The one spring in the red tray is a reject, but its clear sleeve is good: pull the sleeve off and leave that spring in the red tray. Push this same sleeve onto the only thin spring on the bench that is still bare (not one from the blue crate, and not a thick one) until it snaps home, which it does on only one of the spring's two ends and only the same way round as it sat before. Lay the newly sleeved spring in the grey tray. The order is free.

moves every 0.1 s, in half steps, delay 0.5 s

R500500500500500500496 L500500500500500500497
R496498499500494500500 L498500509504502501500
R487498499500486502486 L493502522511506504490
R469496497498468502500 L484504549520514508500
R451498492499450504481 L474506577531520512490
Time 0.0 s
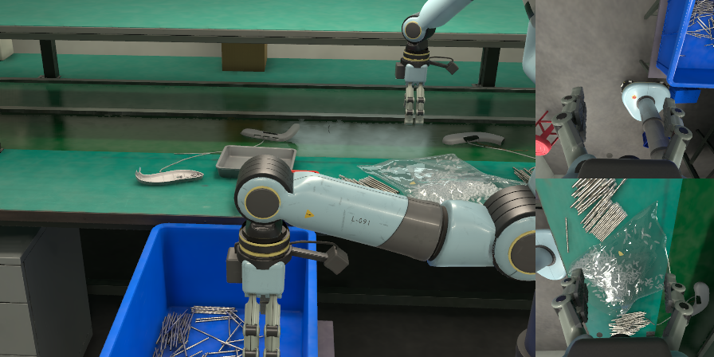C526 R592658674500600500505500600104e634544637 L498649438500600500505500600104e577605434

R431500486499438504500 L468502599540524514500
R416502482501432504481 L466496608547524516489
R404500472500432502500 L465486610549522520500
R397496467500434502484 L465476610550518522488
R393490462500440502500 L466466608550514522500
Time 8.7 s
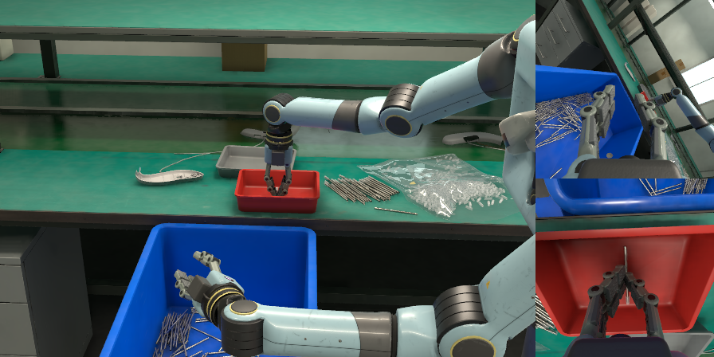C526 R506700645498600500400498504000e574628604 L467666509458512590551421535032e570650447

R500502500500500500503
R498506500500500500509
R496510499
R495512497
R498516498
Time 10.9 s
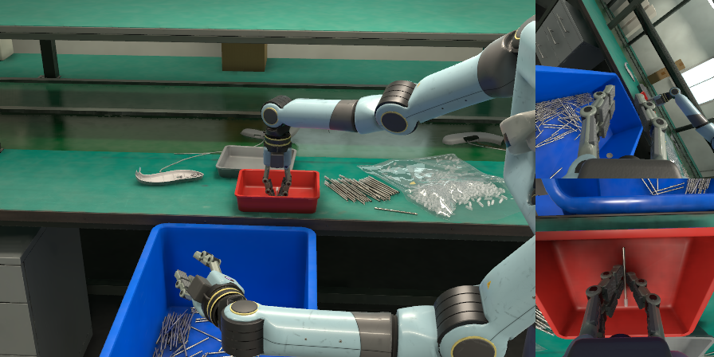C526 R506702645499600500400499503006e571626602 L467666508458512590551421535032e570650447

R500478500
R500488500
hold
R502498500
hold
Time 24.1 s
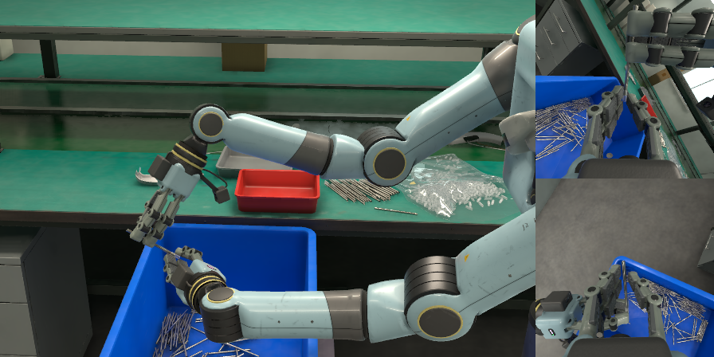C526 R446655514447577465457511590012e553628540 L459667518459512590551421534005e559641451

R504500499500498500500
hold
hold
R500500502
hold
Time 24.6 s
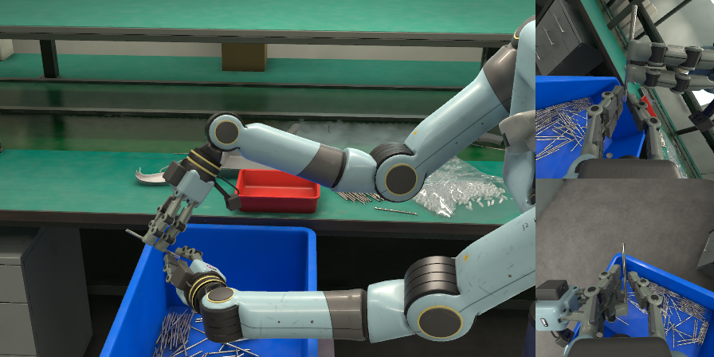C526 R450657516445575464457510589012e558634540 L459667518459512590551421534005e559641451

hold
hold
hold
R500500500500500500488
hold
hold
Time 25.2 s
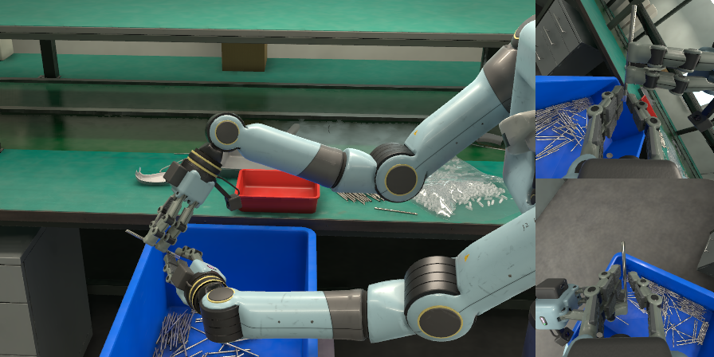C526 R450657516445575464456510589012e558634540 L459667518459512590551421534005e559641451

hold
hold
hold
R500500500
hold
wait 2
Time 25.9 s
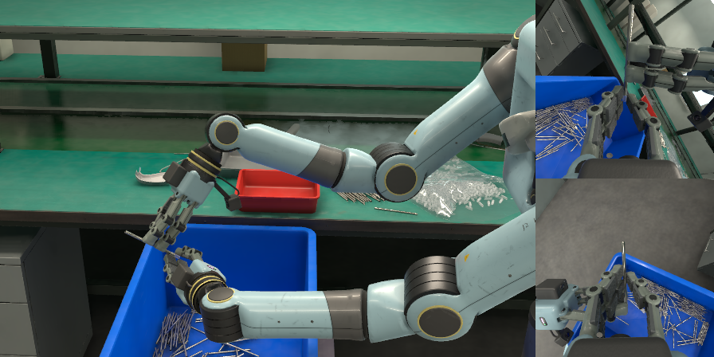C526 R450657516445575464456510589000e558634540 L459667518459512590551421534006e559641451

R500498500500500500512
hold
hold
R502500500
hold
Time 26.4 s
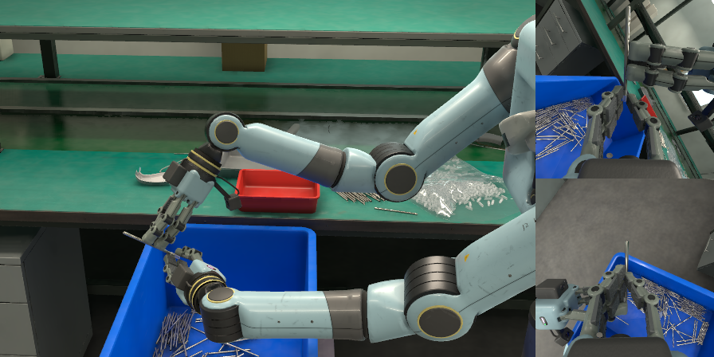C526 R450657516445575464456510589000e558634540 L459667518459512590551421534005e559641451

R500500500500502498500
R498500500500504492500
R496502501502504489500
R496504501502504489500
R498502500500502492500
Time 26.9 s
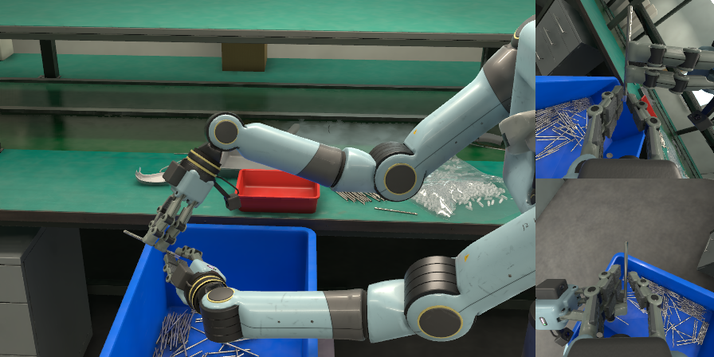C526 R450657516445575464456510589012e558634540 L459666518459512590551421534005e559641451

hold
hold
hold
hold
R502498500500500500488
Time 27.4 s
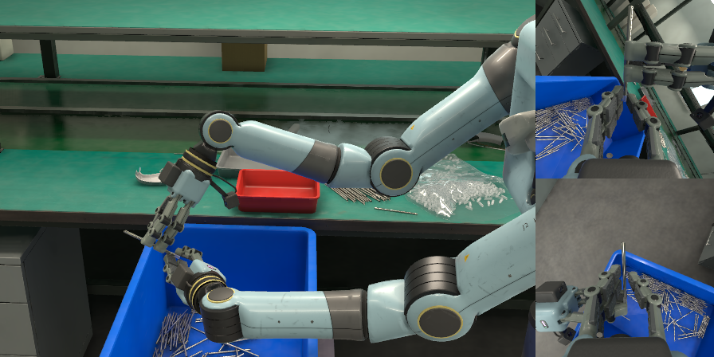C526 R449658516449579466459512590012e555631540 L459667518459512590551421534005e559641451

hold
hold
hold
hold
hold
hold
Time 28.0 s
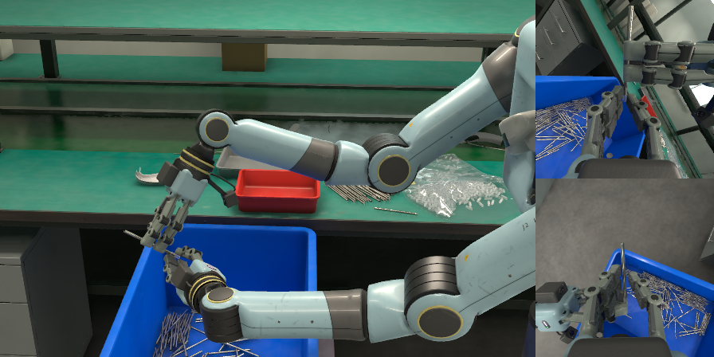C526 R449658516451580466459514590010e554630540 L459667518459512590551421534005e559641451

hold
R500498500
hold
R498496498
R496496499
R495494497
R495494497
R495494497
R496494499 L504502501
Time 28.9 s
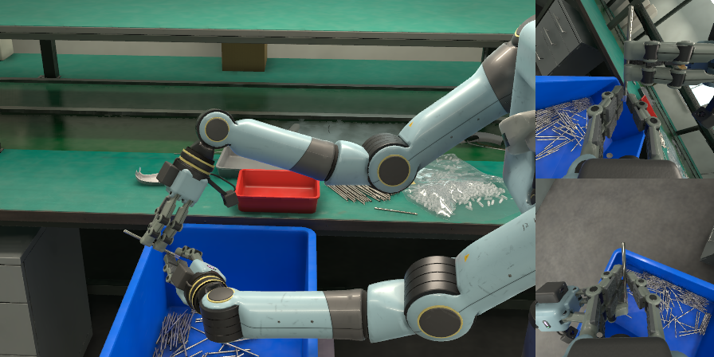C526 R449658516451580466459514590005e554630540 L459667518459512590551421534005e559641451

R496494499
hold
hold
hold
R500498498
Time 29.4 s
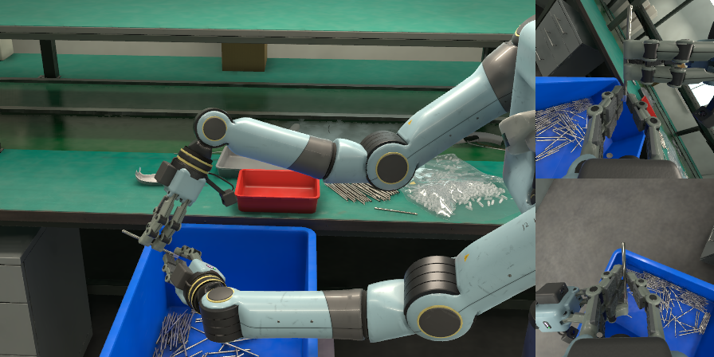C526 R448658516451580466459514590005e553628540 L459666518458512590551421534005e559641451

R498496498
R493492497
R489484498
R487466505502500500500
R490456519504498501500
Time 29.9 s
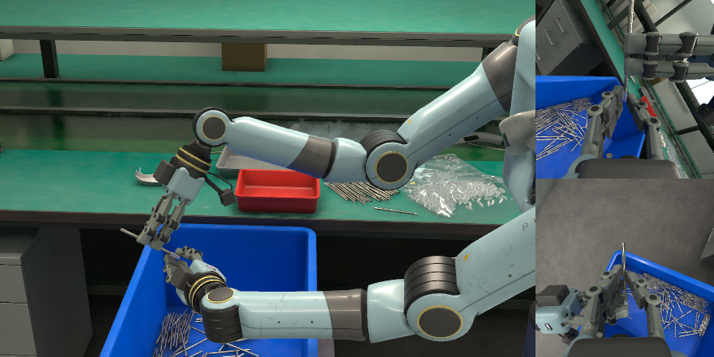C526 R447657515451580466459514590005e553628540 L459667518459512590551421534005e559641451

R499476553512490499500
R509512588520482498500
R515532607524478497500
R522536608524478497500
R525534605521478495500
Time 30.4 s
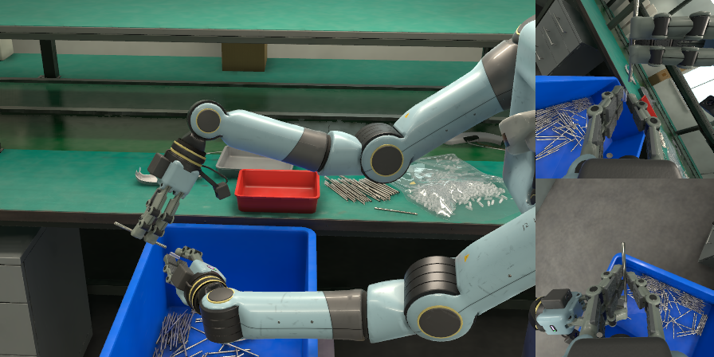C526 R445652516451580466459513590005e551625540 L459667518459512590551421534006e559641451

R527534605521478495500
R529532606521478495500
R533532605521476493500
R537530602519476494500
R539530602517476494500
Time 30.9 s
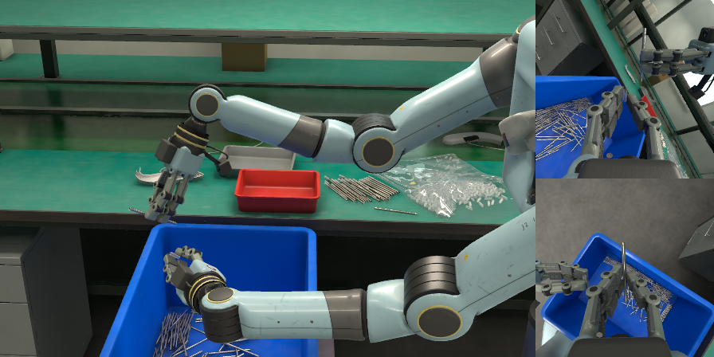C526 R448656539457586474445498583005e550624551 L459667518459512590551421534006e559641451

R541528602517476492500
R543526601517476492500
R547526600517476492500
R550526600514476491500
R552522599514476491500
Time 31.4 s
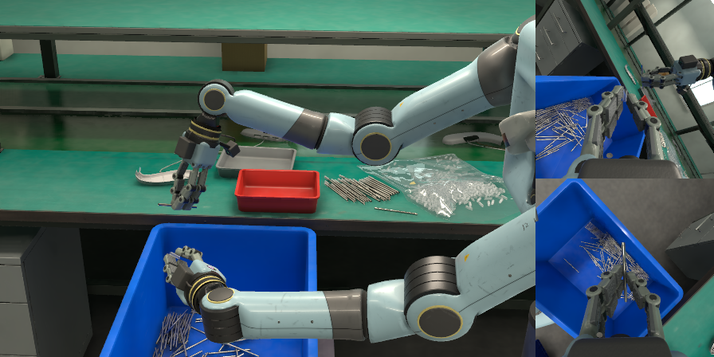C526 R456665566466592481428488569005e552627565 L459667518459512590551421534006e559641451

R554522597514476491500
R556520596512476491500
R558518596510476490500
R560518595510474490500
R561518593510474490500
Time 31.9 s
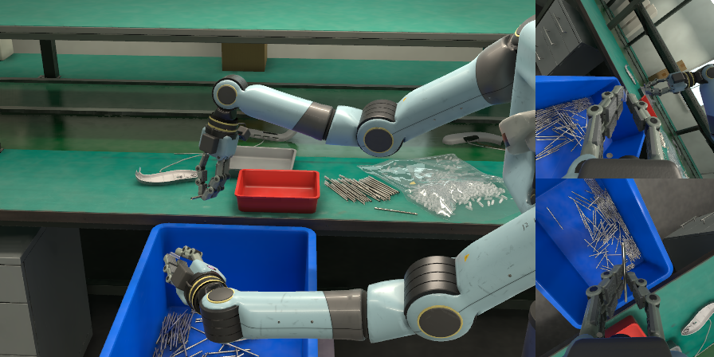C526 R469672594477597489413485547005e558628581 L459667518459512590551421534006e559641451

R565516590510474490500
R567512590508476490500
R569512589508474490500
R568514587506474490500
R564528578506476490500
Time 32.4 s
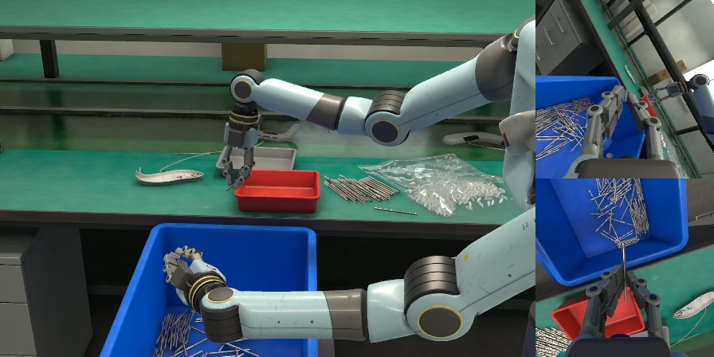C526 R484678619488599494404490525005e565627594 L459667518459512590551421534006e559641451

R555544566504482491500
R533566540503488493500
R514578515
R502572500
R498552498
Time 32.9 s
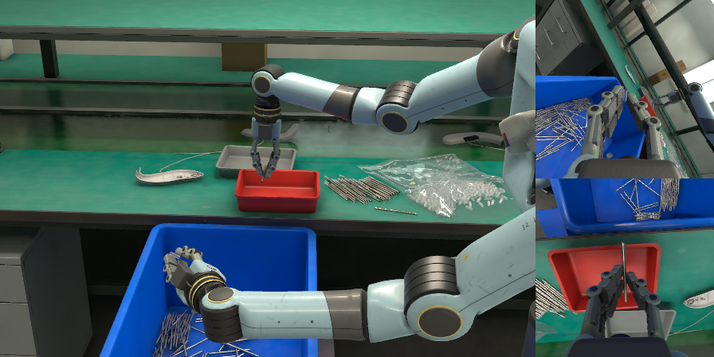C526 R499681640496600498400496504005e571626603 L459667518459512590551421534006e559641451

R498530498
R498516498502500502512
R500506498
hold
hold
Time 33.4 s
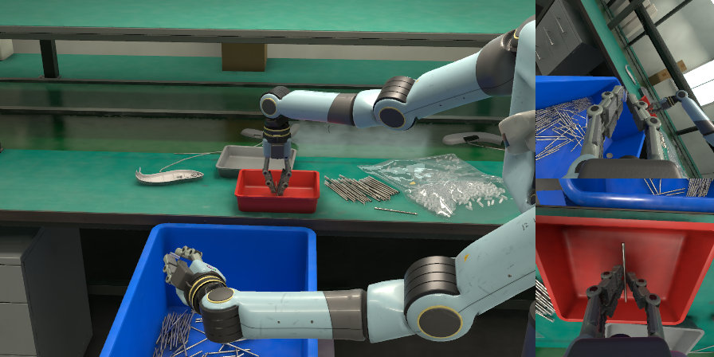C526 R506698647501600499400501497005e570624604 L459667518458512590551421534006e559641451

hold
hold
R500494500 L500494500
R500482500e496480501 L500482500e500484500
R500466500e494458499 L502466500e500464500
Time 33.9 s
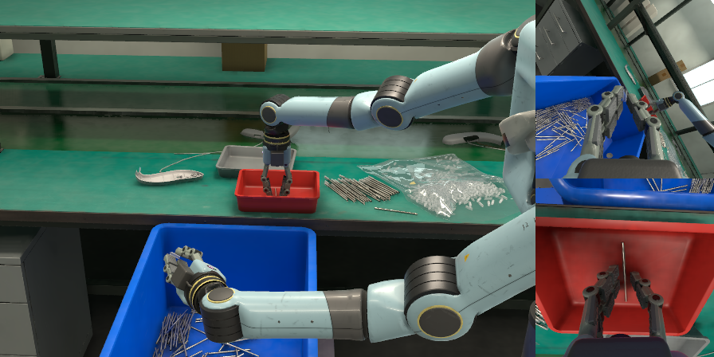C526 R505701646500600500400500497018e568623603 L459667518459512590551421534006e559641451

R500450500e498446498 L502450500e500450500
R502442500e504452501 L502444500e502452500
R502446500e504456501 L502446500e502454500
R502454500e500452500 L502454500e500454500
R502458500e498450498 L500456500e498452498
R500456500e498450498 L500456498e498452498
R500456498e496450499 L500458500e498452500
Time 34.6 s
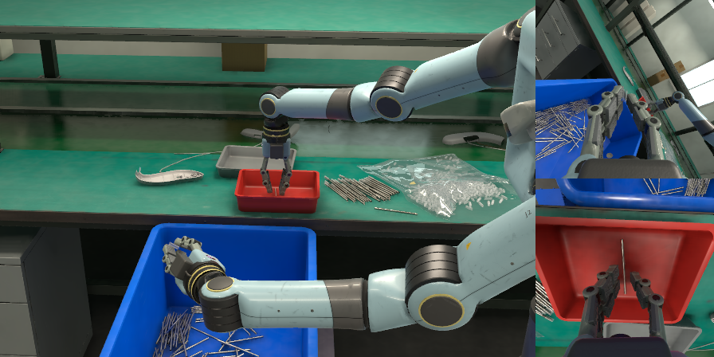C526 R505695647500600500400500497018e568616603 L459660518459512590551421534006e559635451

R502458498e496450499 L502460500e500454500
R502462500e491444498 L502462500e498452498
R502472500e483436496 L502472500e496452499
Re485460497 Le496472499
hold
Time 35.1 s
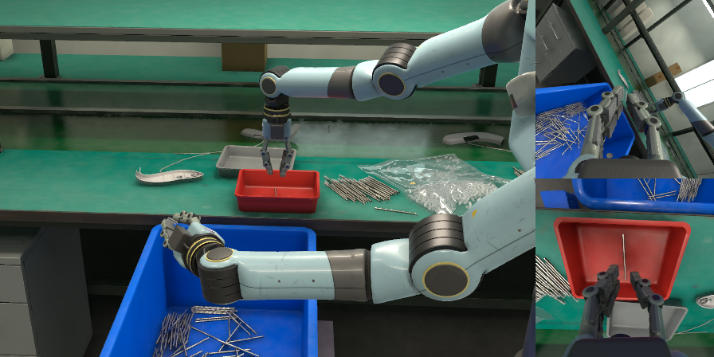C526 R505683647500600500400500497018e568604602 L459648518459512590551421534006e559623451

hold
hold
hold
R510500500500508500500
R522502497500518500500
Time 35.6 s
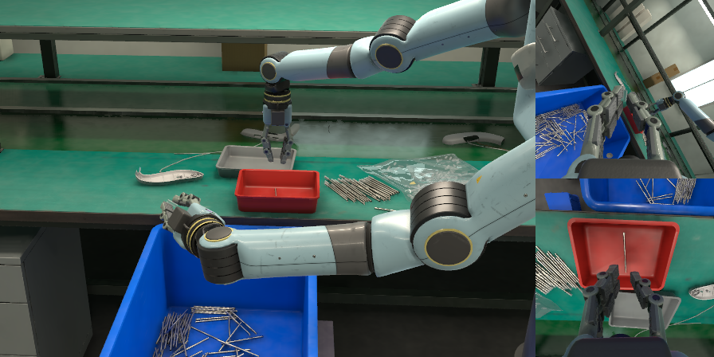C526 R505675647500600500400500497018e565591602 L460640518458512590551421534006e558611451

R545508492500532500500
R563510488500544500500
R576512483500552500500
R578512483498556500500
R578514483498556500500
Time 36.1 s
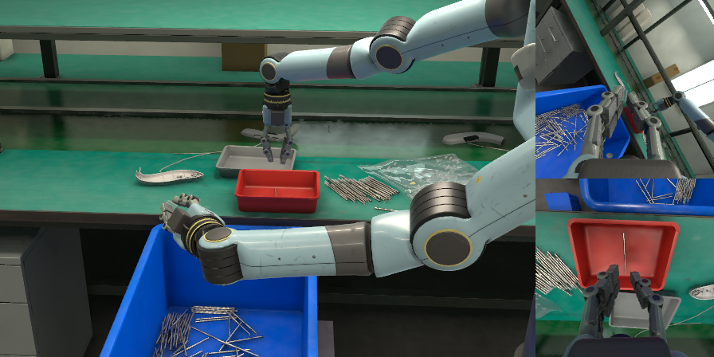C526 R506676646500600500400500500018e570596602 L459641518459512590551421534006e558612451

R578514483498558500500
R578514483500558498500
R579514485500558498500
R579514485498556500500
R579512485498556500500
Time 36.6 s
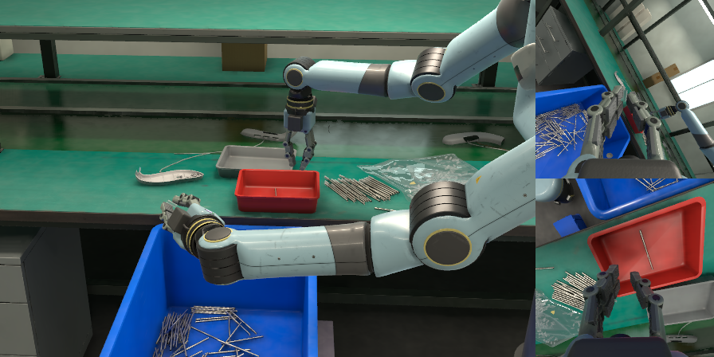C526 R523678643500600501409499541018e596611609 L459640518459512590551421534006e558612451

R579512485498558500500
R578512483500558500500
R578514483500558498500
R577514485498556498500
R577514485498556500500
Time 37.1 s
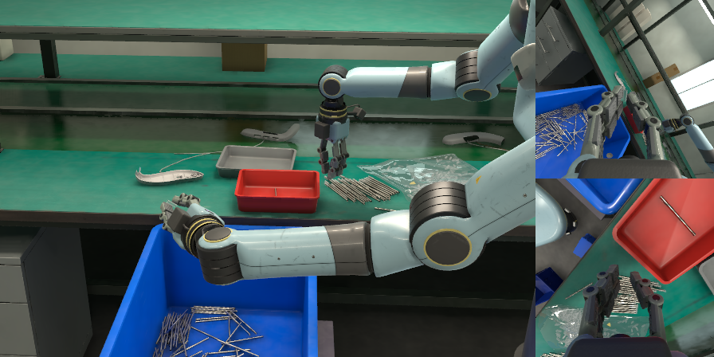C526 R541682639500600501436499576018e615611615 L459640518459512590551421534006e558612451

R577512485500556500500
R574512484500556500500
R568510485498552500500
R553508488498540500500
R536504494500526498500
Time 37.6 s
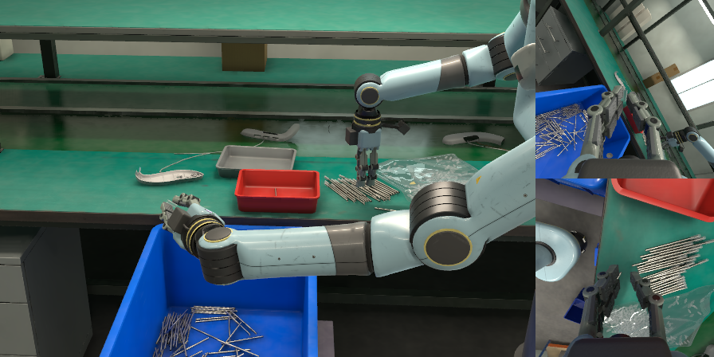C526 R560685635500600501480499598018e634601623 L460640518459512590551421534006e558612451

R518502496500512498500
hold
hold
hold
R498512502
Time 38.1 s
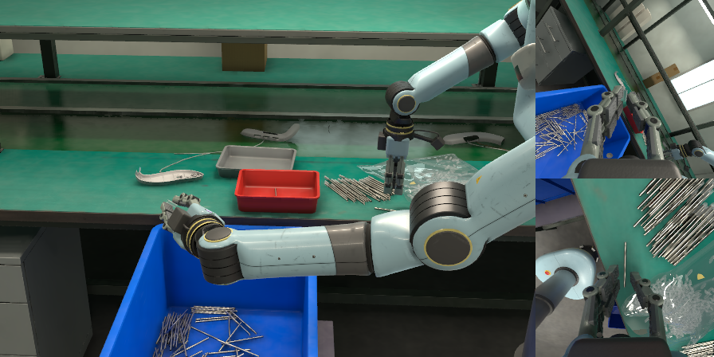C526 R578688631499600500525500597018e643585630 L460640518459512590551421534006e558612451

R497528503500498500497
R492548500502498500500
R492556500
R494550499
R498536500
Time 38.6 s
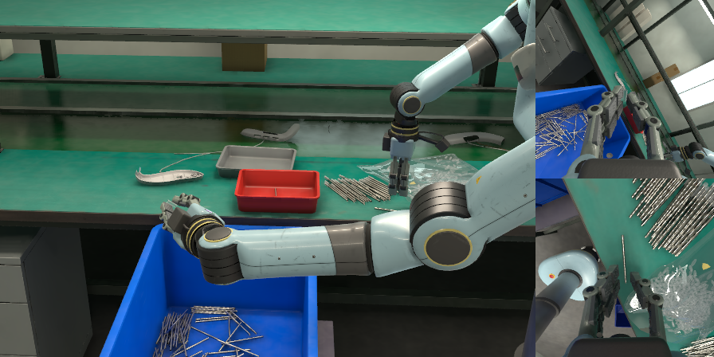C526 R580689631500600500530500595018e644585630 L459640518459512590551421534006e558612451

R500524498
R500514498
R500508500
hold
hold
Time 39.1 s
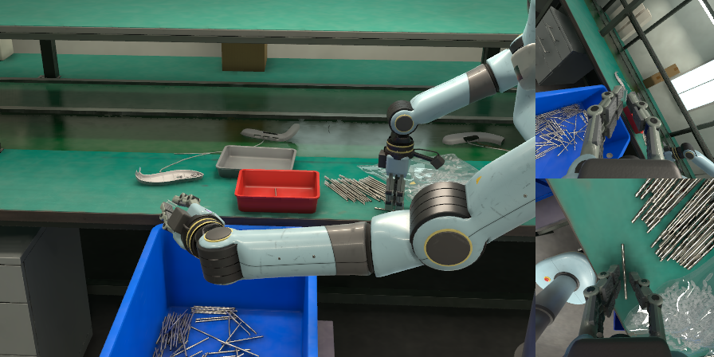C526 R578701631501600501530499596015e645603619 L459640518459512590551421534006e558612451

R500508502500498500492
hold
hold
R501508504502500500500
hold
hold
